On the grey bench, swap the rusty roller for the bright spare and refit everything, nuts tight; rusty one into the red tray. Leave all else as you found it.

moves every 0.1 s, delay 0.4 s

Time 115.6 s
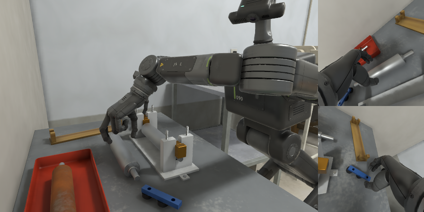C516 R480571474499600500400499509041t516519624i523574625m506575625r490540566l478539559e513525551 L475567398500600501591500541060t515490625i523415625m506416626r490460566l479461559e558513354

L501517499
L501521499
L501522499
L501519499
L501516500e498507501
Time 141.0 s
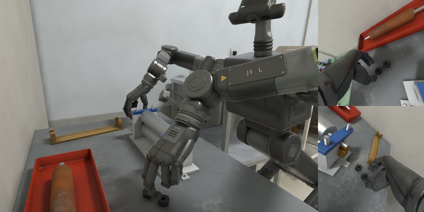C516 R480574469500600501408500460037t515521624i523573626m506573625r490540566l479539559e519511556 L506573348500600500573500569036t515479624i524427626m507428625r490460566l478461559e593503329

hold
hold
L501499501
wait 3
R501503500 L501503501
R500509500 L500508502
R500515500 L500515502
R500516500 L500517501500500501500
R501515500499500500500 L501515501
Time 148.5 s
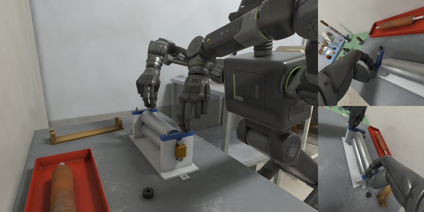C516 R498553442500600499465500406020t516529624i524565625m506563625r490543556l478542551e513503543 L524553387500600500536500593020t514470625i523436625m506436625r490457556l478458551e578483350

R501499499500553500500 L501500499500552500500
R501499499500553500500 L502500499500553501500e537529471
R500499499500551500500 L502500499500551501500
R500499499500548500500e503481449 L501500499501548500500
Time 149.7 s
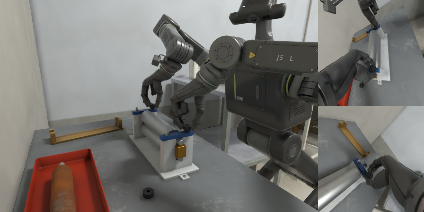C516 R498553442499600501426499567021t514528624i523564625m507563626r490543556l478542551e513481501 L524553386500600500574500432020t515470625i523435625m506435625r490457556l478458551e603510323

hold
R504498508504500504500t503509498i500498500m500496499e509489495 L505498509504500504500t500493498i500504499m500505498
R507496516509500508500t501503500i500499500m500499500e517480490 L507497516509500508500t500498499i500501499m500502499
R503495518512500511500t499500500i500501500m500502500e516483487 L503495519512500511500t501499500i500498500m500499500
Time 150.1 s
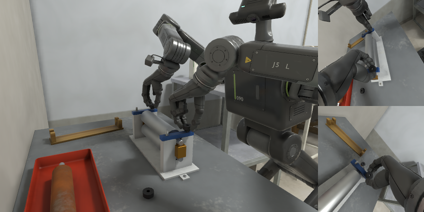C516 R498553442500600501433499574021t514528624i523564625m506563626r490543556l478542551e513481497 L524553386500600501567501425020t515470625i523435625m506435626r490457556l478458551e602515323

R495496515512500510500i500502500m500504501e509492485 L496495516512500511500t503499500i500496501m500498500
R493498504510497509500t500501499i500503500m500504500e507497479 L493496504510498510500t501499500i500496501m500496501
R495498491508495507500t502501499i500504500m500504500 L495497491508494508500t499499499i500496500m500496500
R495499484504491504500t504498499i500506500m500507500r500499501l500499501 L495498484505491505500t497503499i500494500m500494500r500501501l500501501
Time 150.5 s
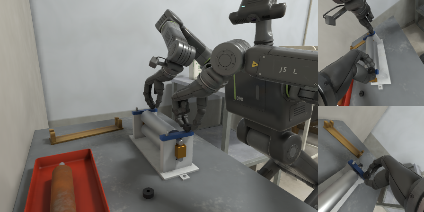C516 R499552445492599509433488573023t516525625i523564625m506561625r490543556l478542551e516477495 L525553389493599508567511426022t512473625i523437624m506436625r490457556l478458551e605516322

R491499484501488501500t508499500m500506500r500500503 L490498484502488503500t494505499i500496500r500500503
R485500490500487500500t510502500i501502501r500499504l501498505e493506507 L484499489500487501500t491504499r500501504l501502505
R482501497500487499500t509506500r500498507l500499504 L481499497500486500500t491499499r500503504l501501504
R483502504500487499500t505508499l501499506 L482499504500486500500r500502506l501501506
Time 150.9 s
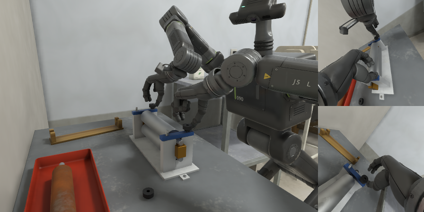C516 R497551447480596520433472568029t509523624i523567625m506566625r490543556l478542551e520475488 L524552391482596519567527431027t520474625i523433625m506433626r490457556l478458551e610521320

R488500509500487499500t502507499i500501500r500499504 L487498509500487501500t498496500
R495499512500486500500t499503500i500501500r500500502l501499503 L494498512499487501500t501497500l501501503
R500499512500486500500t496500501r500500502 L500498514500487500500t502497500r500500502l500500502
R505500512500486500500t495498501l500500501 L505499513500486500500t505498500l500500501
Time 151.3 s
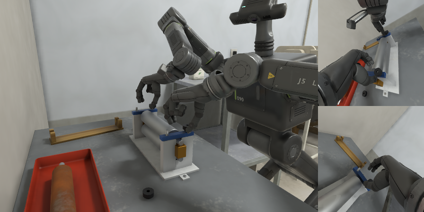C516 R492551441476595518422470555039t517518625i524571625m506572625r490541561l478540555e518477489 L519552386477596518578529444039t513482624i523429625m506428625r490459560l478460555e611521320

R509500511500487499500t493496501 L510500512500486500500t508500501
R514500506500486499500t493493501 L514500507500486500500t509505502
R516500500500486500500t495491501 L516500500500486500500t508509502e504495500
R515501492500486500500t498490501 L514500492500486500500t504510502
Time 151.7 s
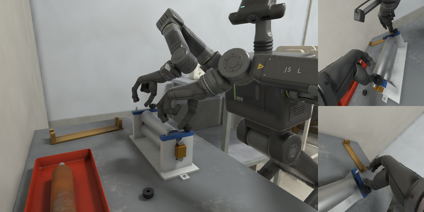C516 R488551445473595513413470540031t520526624i524572626m506572625r490540565l479539559e517476498 L514552389474596513586529459034t507477623i523429625m506428625r490460565l479461559e607517321

R512500487500487500500t500491500 L511500486500487500500t500510501
R506500484500487500500t503494500 L506501483500487499500t498507501
R500500482500487500500t505497500 L501501482500486499500t495505500
R494500484500487500500t507501500 L494500484500486500500t493501500
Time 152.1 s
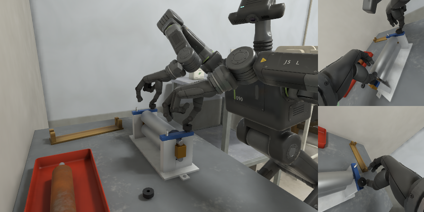C516 R493551447471595507407470521033t512524624i524572626m506572625r490540566l479539559e518475506 L519551392471596507593530478030t519474624i523429625m506428625r490460566l479461559e606516322

R489500487500487500500t507504500 L489500488499487500500t493498500
R486500494499487500500t506507500 L486499494499487500500t495495500
R485500500499487500500t503509500 L485499500499487500500t497494500
R487500507500487500500t501508500 L487499506500487500500t500493499
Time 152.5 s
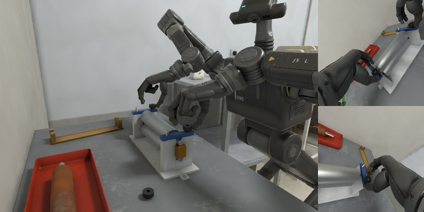C516 R495551440470595502405470502043t510514624i524572626m506572625r490540566l479539559e518475507 L521552385471596502596529497041t519485625i523429625m506428625r490460566l479461559e608516321

R491499510500487500500t498506500 L491499510500487500500t502494499
R496499513500486500500t496504500e498516537 L497499514500487500500t505495500e470488514
R502500515500486500500t494500500e497521539 L503498516499487500500t507499500
R508501514500486500500t494498500e497524536 L509499514499487500500t507503501
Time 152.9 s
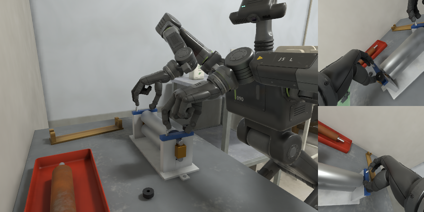C516 R491552437471595496405470487039t519518625i524572626m506572625r490540566l479539559e516478513 L516552381471596496595529513040t511483625i523429625m506428625r490460566l479461559e602514323

R513500510500487500500t495494500e500518529 L514500510500487500500t505507501
R516500503500487500500t497492501 L517501503500486500500t502509502
R517499496500487500500t500491501 L517500496500486499500t499510502
R515499489500487499500t502492501 L515500489500487499500t497509501
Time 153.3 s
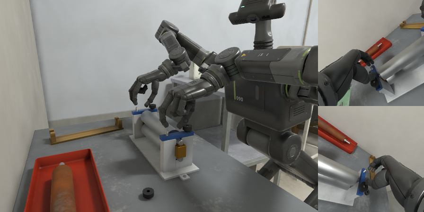C516 R488552440472596491410470469028t518529624i524572626m506572625r490540566l479539559e515484526 L514552385472596491591530530027t512470623i523429625m506428625r490460566l479461559e590510328

R512500484500487499500t505494501 L511501484500487499500t493507501
R506500481500486500500t507498501 L506501481500487499500t492503500
R499500482499486500500t509503501 L499501481500486500500t493498500e499491504
R492500486499487500500t507508500 L493501485500487500500t495495499e496483509
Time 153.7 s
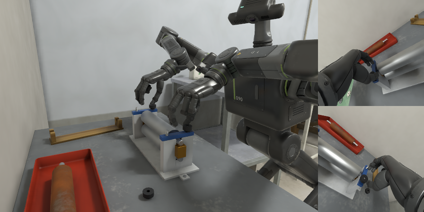C516 R493552443474595486417470453033t509524624i524572626m506572625r490540566l479539559e516489536 L519552387474595486583530547033t522476624i523429625m506428625r490460566l479461559e584507332

R488500491499487500500t503509499 L489499491499487500500t498494499e490482513
R486500497500487500500t500509499 L488499498499487500500t501493499e485481517
R487499502500487500500t498506499 L489499503500487500500t503494500e482480522
R490499509500487500500t495504500e505511519 L491499508500486500500t506495500e480479525
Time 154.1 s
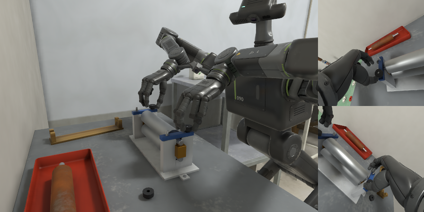C516 R497552435478596481429471436043t517514625i524572626m506572625r490540566l479539559e515491536 L522552380478596481572529563042t513485625i523429625m506428625r490460566l479461559e584506333

R494499513500487500500t494500500e505517523 L495499513500486500500t507499501e479480528
R499500515500487500500t494497500e505521524 L501499516500487500500t508503501e481481529
R505501515500487500500t495493501e506519522 L506500516500487500500t506507501e485481527
R511500511499487500500t496491501 L513500512500487500500t504510501e490481525
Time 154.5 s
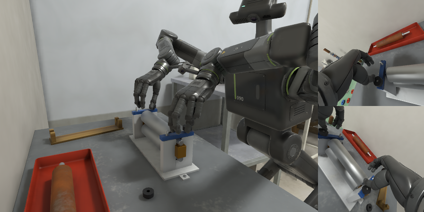C516 R492552433481596478440471425032t521525624i524572626m506572625r490540566l479539559e515493539 L518552378481596478561529574033t509476624i523429625m506428625r490460566l479461559e579498339

R516500507499487500500t499489502 L517500507500487499500t500512502e495481521
R519500501500489499500t501488502 L519500500500490499500t496511502e502482515
R519501495501492499500t505485503 L519500495501492499500t493510501e507484508
R517501489505496498500t510483503 L516501489504496498500t490507501e515486498
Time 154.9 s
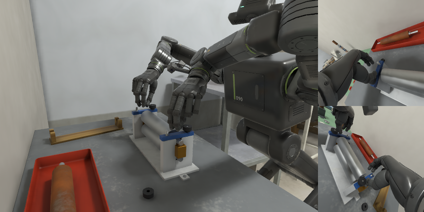C516 R492552439486596474457471415027t513530623i524572626m506572625r490540566l479539559e518500548 L518552383486596474544529585028t519471623i523429625m506428625r490460566l479461559e572490350

R515502488508499496500t515483503 L513502486507499496500t486504500e519489491
R512504499512501495500t519485503 L511503496511500495500t484500500e515491494
R510506512514501494500t523487504 L508504510514501494500t481496500e506497497
R503509514516501493500t526489504 L501503513515502494500t484491499
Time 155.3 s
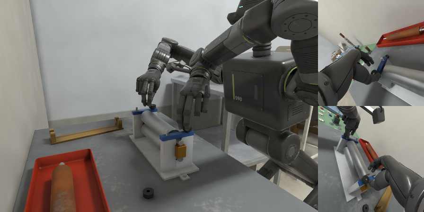C516 R496551439489595472470470410028t501529622i524572626m506572625r490540566l479539559e519501551 L523552384489596473531529591038t528482625i523429625m506428625r490460566l479461559e572483357

R496511510515501492500t526489502e492500486 L493503509514501494500t497494499
R492503503509501495500t503504500e493501489 L492502502509500496500t503495500
Rt493508499
Rt489508500 L501498501501501500500t503499500
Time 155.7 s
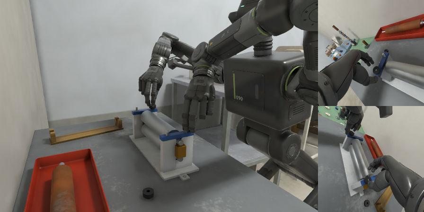C516 R500552440494599489470487406039t512518624i524572626m506572625r490540566l479539559e518495546 L526553385495599489532512594041t513484625i523429625m506428625r490460566l479461559e578479355

Rt494505499 L503498501t502500500
R502499500 Lt501500500
hold
hold
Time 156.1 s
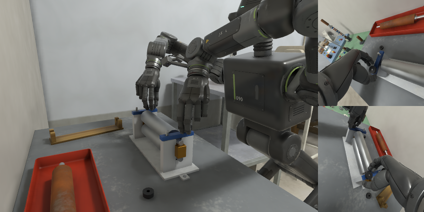C516 R498554442500600500468500405039t519518625i524572626m506572625r490540566l479539559e516495542 L524554386500600500532500595035t514478625i523429625m506428625r490460566l479461559e578482351

L501500499
R501500499 L501500499
hold
hold
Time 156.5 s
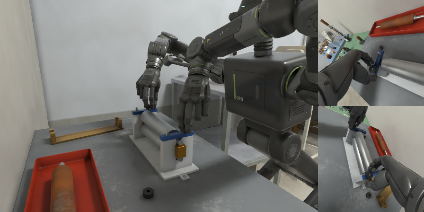C516 R498554442500600499468499405035t516522624i524572626m506572625r490540566l479539559e516495542 L524554387500600500533500594035t515478625i523429625m506428625r490460566l479461559e578482351

hold
Rt499504500i500494500m500494500 Lt500494500i500505500m500506500
R501499500501501501500t499510500i500488500m500489500 Lt500488500i500511500m500511500
Rt500511500i500494500m500492500 Lt500496499i500502499m500502499
R501499500500503500500t500503500i500494499m500494499 L502499500500503500500t501492498i500503499m500502499r500500498l500500498
R501499499500516500500t501503499m500499499 L501500499500517500500t501486495i499504498m500504497r500500497
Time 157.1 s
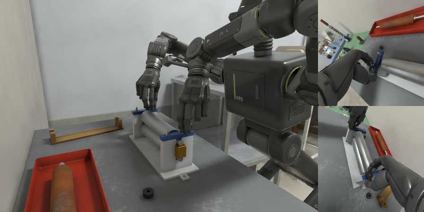C516 R498554442500600499468499405035t516522624i524572626m506572625r490540566l479539559e516495542 L524554386500600500533500594035t515478625i523429625m506428625r490460566l479461559e578482351

R502499499500531500500t501509497i499493498m500496498r500500498l500500498e503485490 L501500499500531501500t502484495i499507498l501500497
R503499499501540500500t502516495i498491497m500494497r500500497e496492485 L502499498500540501500t501484495i499507498m500506498r500500497
R501499499500546500500t502513496m500494497l501500497e488500477 L501499498500546500500t500485496r500500497l501499498
R500499499500549500500t505512497m500493497r500500497 L500499499500549500500t497486496m500503499l501499498
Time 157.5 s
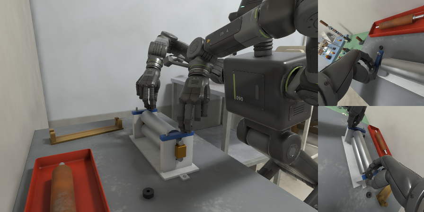C516 R498554442500600500464500407022t515527625i524564626m506563626r490540566l479539559e516495542 L524554387500600500536500593023t515472624i523434625m506434625r490460565l478461558e579482351

R500498499500540501500t508514496m500492497r500500497l501501498 L500498499500540501500t494486496r500500497l500500498
R501498499500528501500t510515496r500500497l500500498 L501498499500528501500t492486496l500500498e523514482
R501498499499520500500t512515496r500500497l500500498 L500498500500521501500
R501498500500518500500t513515496l500500498 L500498500500519501500r500499498l500499498
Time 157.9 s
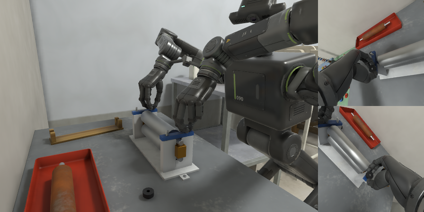C516 R498555442500600501425501434019t511529623i525562625m506564625r490540563l479539557e514492536 L524555386500600500576500566019t520470624i523435625m506438623r490460561l479460556e588486340

R501498499500518500500t514515496i498493498r500501497l500501498 L500499499500518501500
R501499500500495500500 L501499500500494500500
Rt516516496l500501498 Lt493486495r499499499l500499499
Rr499501499
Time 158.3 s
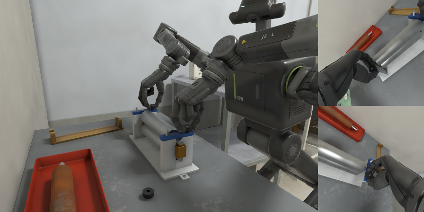C516 R498555442500600500403500475018t508529623i524561625m507562625r490540560l479540554e513487525 L524554386500600500597500523019t519470624i523435625m505437624r490460559l479460553e598493332

hold
L501499498r500498499
Ri498491497m499495498r500501499l500501499 L501499499500509500500
L501499499500526500500e518512488
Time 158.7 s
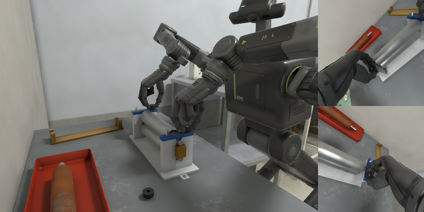C516 R498555443499600500404499474018t511529624i524562625m507561624r490541557l479541552e513487525 L524555387500600500597500526019t516470624i523435625m505436624r490459557l478459552e598493332

L501499498500540500500
L501499498500545500500
R501499498 L500499499501540500500t494487496i500508498m501504499
L500499500501525501500
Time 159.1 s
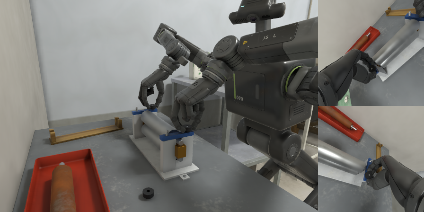C516 R498555442499600500404499473018t511529624i524562625m506561624r490542556l478542551e513487525 L524555387500600500598500518019t516470624i523435625m505436624r490457556l478458551e598494331

hold
Li499510497m501501500
hold
Rt509511497i498494498m500498499 Lt497492498i499506499m500501500
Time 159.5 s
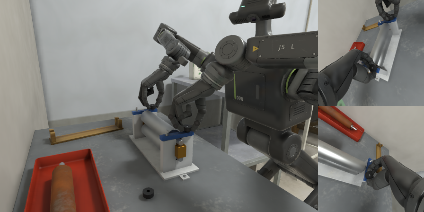C516 R498555442499600501404499474018t511528624i524562625m506561624r490542556l478542551e513487525 L524555386501600499595499468019t515469623i523433625m505437624r490457556l478458551e605502325

Rt502503500i500499500m500499500 Lt500498500i500501500m500501500
Rt500499500i500501500m500501500 Lt501500500i500499500m500500499
Rt501498500i500502500m500501500 Lt500501500i500498500m500499499
R502498500t502498500i500502500m500502500 L502497501t500502500i500497500
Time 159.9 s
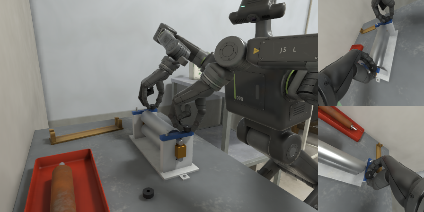C516 R498555442499600501404499474018t511528624i524562625m506561624r490542556l478542551e513487525 L524554386500600500592500460019t515469623i524434625m506437624r490457556l478458551e606504325

R502493500t502498500i500503500m500503500 L501492501t500502500i500497500m500498500
R500488502500498500500t503494500i500508500m500509500r500499502l500499501 L500485499500498500500t500505500i500496500m500494501r500501502l500501501e500491504
R495485506500493500500t503495500m500509500r500497503l501497503 L495481494500492500500t500506500m500493501r500500504l500500503
R487490513500488500500t503497500r500499506l500499504 L488482485500484500500m500495501r500501505l500501504
R476506522500484499500t503500500i499502500r500499504l500499503 L478490474500476500500r500501503
